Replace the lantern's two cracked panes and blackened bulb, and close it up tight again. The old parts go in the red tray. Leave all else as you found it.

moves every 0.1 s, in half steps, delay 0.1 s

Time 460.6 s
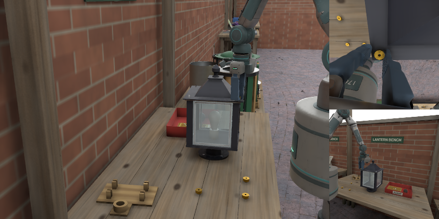C517 R573603607500600500544500590033e609458570

R493496504500410500500
R487498500500388500500
R485498496500378500500
R486498493502376500500
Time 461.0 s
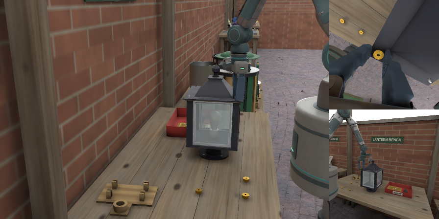C517 R571603608501600499474501597033e608459571

R488498489502376501500
R491498487502374501500
R493498484500374500500
R495498484500376500500
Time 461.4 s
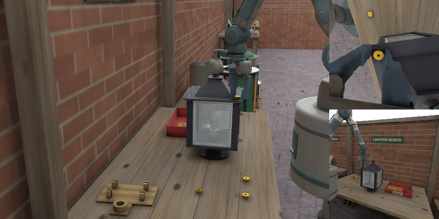C517 R568603606500600500409500542033e607459569

R498498481500376500500
R502496481500376500500
R506496482500376500500
R509498486500376500500
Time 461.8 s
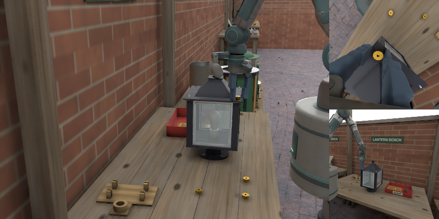C517 R568603603500600500405500468033e606458568

R513498486500376500500
R514498488501376498500
R515498493502376499500
R515498494502374499500
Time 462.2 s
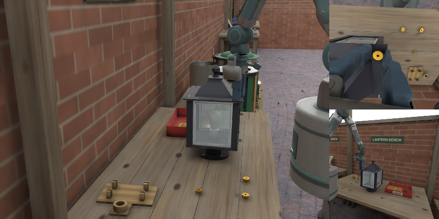C517 R571603600500600500474500403033e608457567

R518498497500376500500
R518498501500376500500
R515498507500376500500
R514498508503374499500
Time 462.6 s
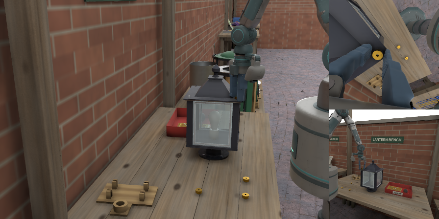C517 R574603601500600500557500418033e609456567

R512498511503374499500
R510498510501376499500
R505498513502376499500
R502496512502378499500
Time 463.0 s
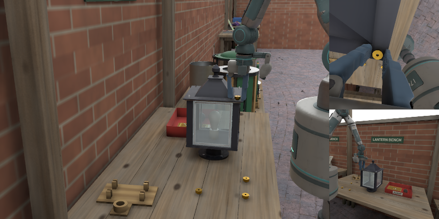C517 R575603604500600500600500491033e610457568

R499496510502394500500
R495498505500418500487
R496500501500452500500
R496498498
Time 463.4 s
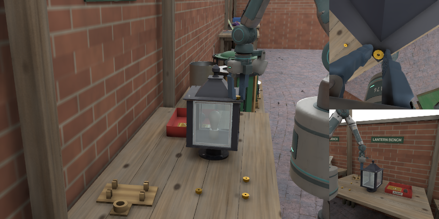C517 R574603605500600499589501546025e610457569

hold
hold
R503498499502500501495
hold
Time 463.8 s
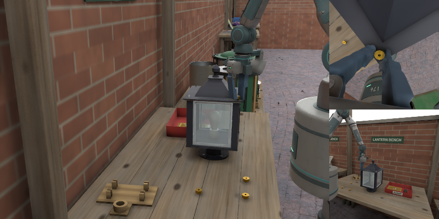C517 R574603605500600500587500550023e610457569

R503498499500500500500
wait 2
R502496497500528500500
R504496493500560500500
R503496488500590500500
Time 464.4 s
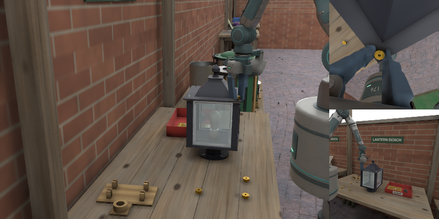C517 R574603605500600500592500539023e610457569

R503496486499608502500
R500496486500616502500
R499496486498618502500
R497496486499618502500
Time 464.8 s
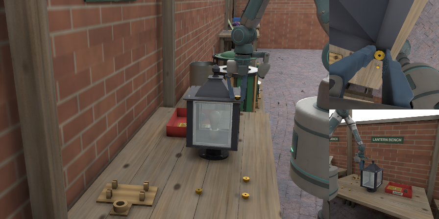C517 R574603603500600501594500466023e609457568

R495496489498620501500
R493496491498620501500
R491496492499620502500
R491496495499618502500
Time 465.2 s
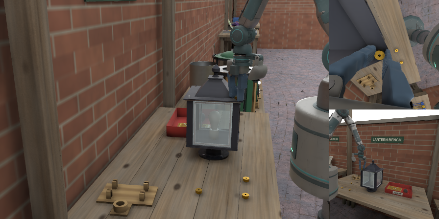C517 R572603602501600500538500408023e608457567

R490496497499618502500
R490496499500620502500
R492496501500616502500
R494496502501598502500
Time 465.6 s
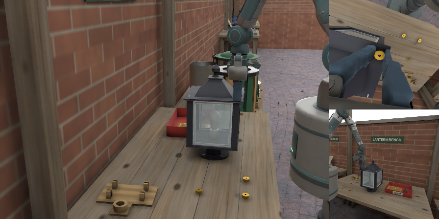C517 R570603602501600500457500410023e607457567

R496496500501576502500
R497496500500560503500
R500496500500550503500
R500496500500540500500
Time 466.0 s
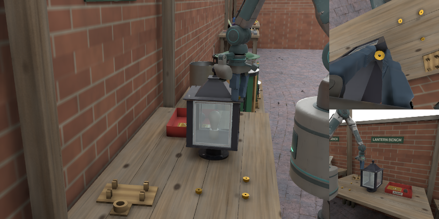C517 R569603603500600500418500443023e607458568

R500496500500534500500
R501496498500526500500
R501496498500520500500
R501496498500512500500
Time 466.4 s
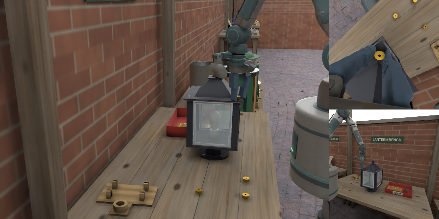C517 R569603603500600500408500461023e607458568

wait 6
R501494496
R502494494
hold
hold
R501494496500510500500
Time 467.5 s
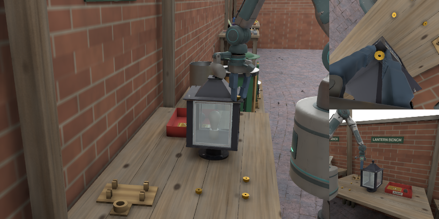C517 R569603603500600499406500465023e607458568

R501494496500520500500
R501494498500526500500
R501494498500526500500
hold
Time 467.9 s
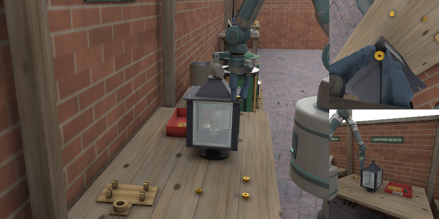C517 R569603603500600499403500476023e607458568

R501494496502508500500
hold
hold
R501498496500500500500
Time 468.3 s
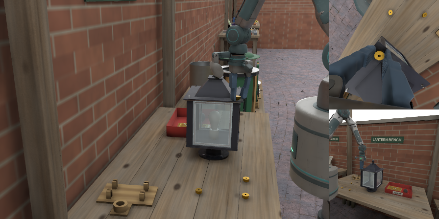C517 R569603603500600500402500481023e607458568

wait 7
R500498498500500500510
hold
hold
hold
hold
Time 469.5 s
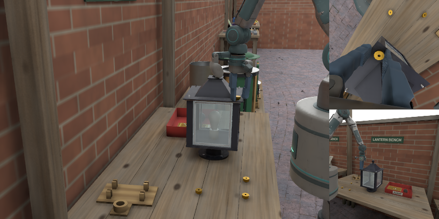C517 R568603603500600500402500481033e607458568

R501496496
R497496495500502500500
R497496495
R498496498
hold
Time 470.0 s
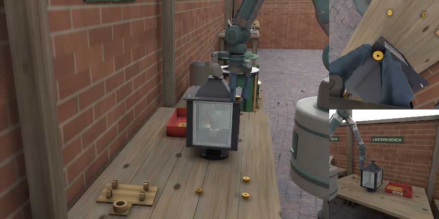C517 R568602603500600500402500482033e607458568

hold
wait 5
R502480498
R501458496
R501440496500498500500
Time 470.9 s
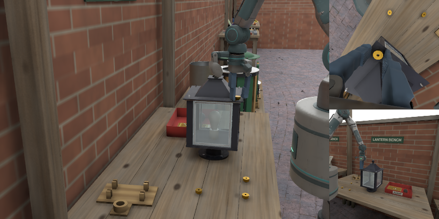C517 R568600603500600500402500482033e609456566

R497440491500494500500
R490464480500488500500
R481494464500482498500
R467526444500464498500
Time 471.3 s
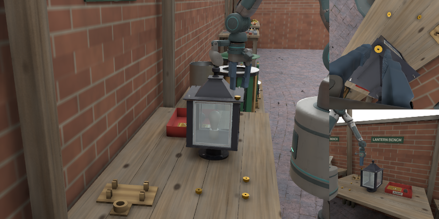C517 R566591601500600500403500476033e612453561

R457544427500446500500
R452556412500430500500
R447560405499420502500
R447562400499416502500
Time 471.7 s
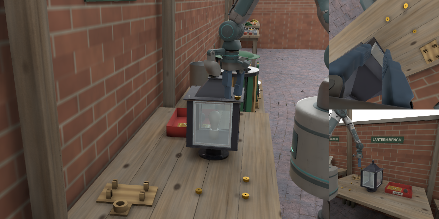C517 R558601586501600501420501440033e601457558

R445562401499416502500
R444562403500416500500
R443562404500416500500
R445568406498416501500
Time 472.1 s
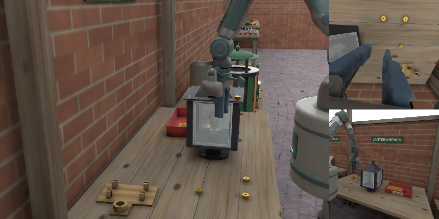C517 R546614567501600501467501406033e585465552

R446574411499418502500
R454586421498418502500
R459594433498418502500
R469608451498418502500
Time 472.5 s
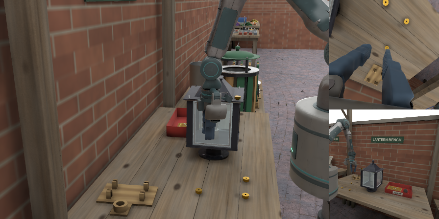C517 R536630550501600501524501403033e568478544

R477616468499422502500
R488614483499436502500
R494602491499454502500
R500576497499476502500
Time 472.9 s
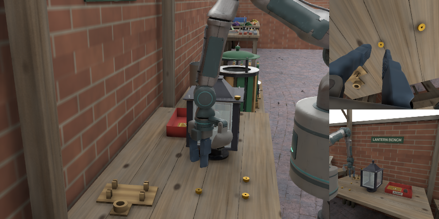C517 R532653543501600500567500426033e554498542

R501550499500490503500
R501522501
hold
R501498501
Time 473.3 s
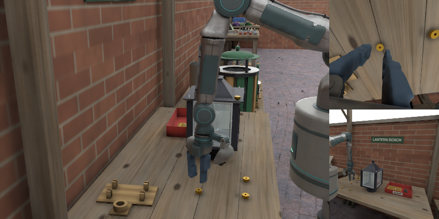C517 R532662543500600500573500431033e551504542

R501498501500500500500
hold
hold
hold
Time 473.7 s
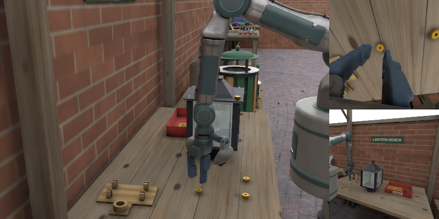C517 R532662543500600500573500431033e551504542

hold
hold
R503496503
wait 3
R503518497500510500500
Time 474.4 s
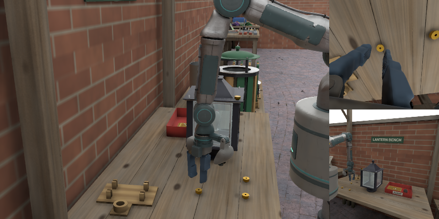C517 R532662543500600500573500431033e551504543

R502538496500518500500
R501552496500518500500
R500552497500514500500
R500542500500508500500
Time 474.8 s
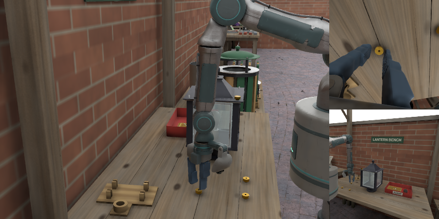C517 R531671543500600500565500424033e547513542

R499528504
R499512504
hold
hold
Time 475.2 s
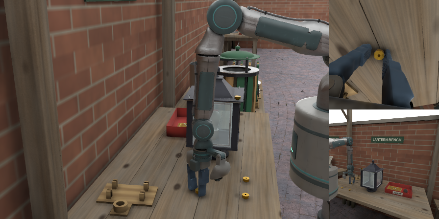C517 R531675543500600500564500423033e546517543

R502500501500500500487
hold
hold
hold
hold
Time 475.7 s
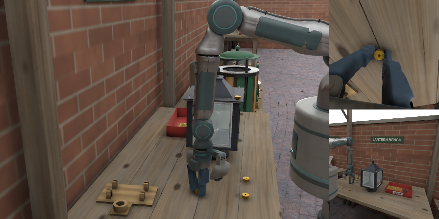C517 R531675543501600500564500423024e546517543

R502500501499500502494
hold
hold
hold
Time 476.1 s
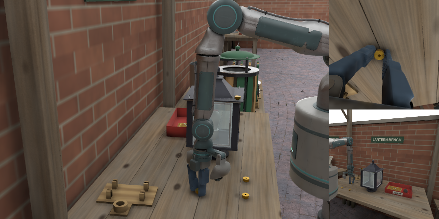C517 R531675543500600500564500423024e546517543

R502482501
R502462501
R502430507
R503408513500498500500
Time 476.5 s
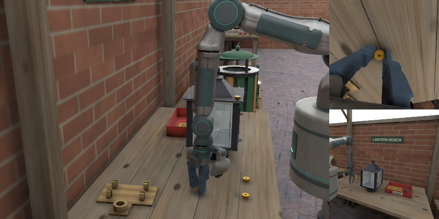C517 R531669544500600500564500423024e548510543

R500388526501496498500
R498378537501492498500
R496376551500488500500
R496380560500484500500
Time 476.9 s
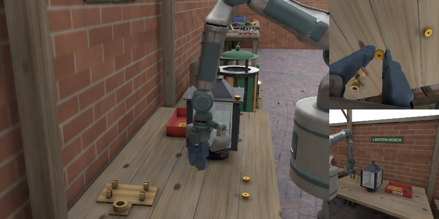C517 R530645550500600500568500426024e559490547

R493384567501482499500
R492388572501480499500
R491392579501478499500
R490396584500476500500
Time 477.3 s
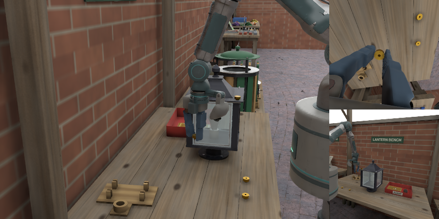C517 R528623565500600500577500436024e573475553

R491400589500474500500
R492404592502472499500
R494410597502470499500
R494414600503468501500
